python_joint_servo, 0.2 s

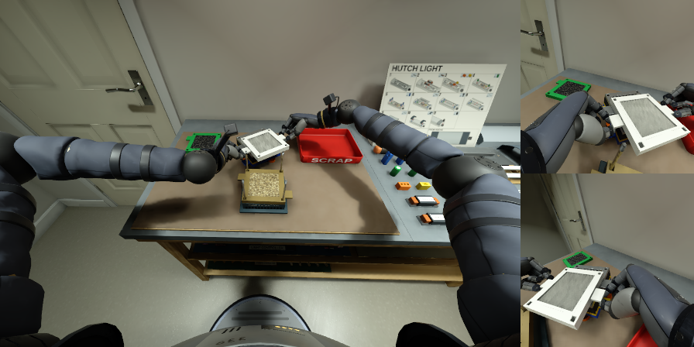R joints 79 36 -81 64 132 -51 -8, 650 -85 81, -32 65 -69, 86 51 9, 0, tips 15 37 125, 16 57 126, 7 44 74, -10 40 66, -21 39 60. L joints 95 41 -107 123 23 -67 149, 564 58 81, 41 -59 -70, -86 -50 -7, 0, tips 15 -38 124, 16 -57 126, 6 -44 75, -10 -41 66, -21 -39 59. Torso joints 617. Base. Head 0 48. Camera 129 0 466, 67 0 -74, 0 -100 0
right.servo_j([1.380, 0.621, -1.412, 1.122, 2.308, -0.886, -0.147])
right.gripper.move(0.000)
right.move_thumb(0.015, 0.037, 0.125)
right.move_index(0.016, 0.057, 0.126)
right.move_middle(0.007, 0.044, 0.074)
right.move_ring(-0.010, 0.040, 0.066)
right.move_little(-0.021, 0.039, 0.060)
left.servo_j([1.658, 0.712, -1.873, 2.155, 0.404, -1.171, 2.603])
left.gripper.move(0.000)
left.move_thumb(0.015, -0.038, 0.124)
left.move_index(0.016, -0.057, 0.126)
left.move_middle(0.006, -0.044, 0.075)
left.move_ring(-0.010, -0.041, 0.066)
left.move_little(-0.021, -0.039, 0.059)
torso.move(0.617)
base.move(0.000, 0.000, 0.000)
head.move(-0.002, 0.837)

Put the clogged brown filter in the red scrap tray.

right.servo_j([1.364, 0.620, -1.402, 1.119, 2.310, -0.878, -0.168])
right.move_thumb(0.015, 0.038, 0.125)
right.move_index(0.016, 0.056, 0.126)
right.move_middle(0.007, 0.044, 0.075)
left.servo_j([1.643, 0.707, -1.878, 2.153, 0.374, -1.182, 2.613])
left.gripper.move(0.001)
left.move_thumb(0.015, -0.037, 0.124)
left.move_index(0.016, -0.056, 0.126)
left.move_middle(0.006, -0.043, 0.074)
head.move(-0.003, 0.837)
